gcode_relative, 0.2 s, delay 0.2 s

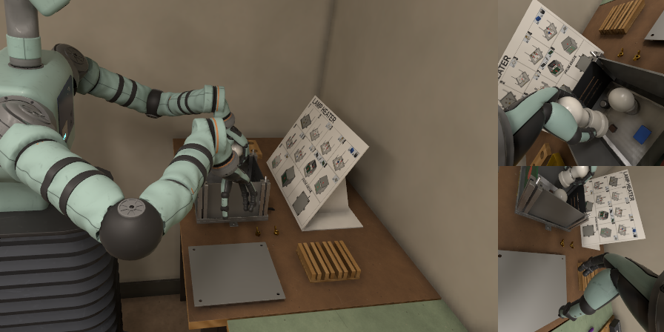R 467 -206 175, 3 -32 -95, 79 59 -18, 66, tips 13 0 104, 20 79 106, 6 79 105. L 514 124 132, -16 12 -98, -97 14 18, 27, tips 13 -18 104, 20 -59 105, 5 -57 105. Base. Camera 287 -994 708, 22 86 -46, 98 -20 8

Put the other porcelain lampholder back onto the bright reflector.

T1 G91 G1 X-7.9 Y-47.6 Z-2.8 A-4.0 B0.9 C6.8 S65.8
T2 G91 G1 X-0.1 Y-0.2 Z-19.6 A0.0 B0.0 C0.0 S12.9
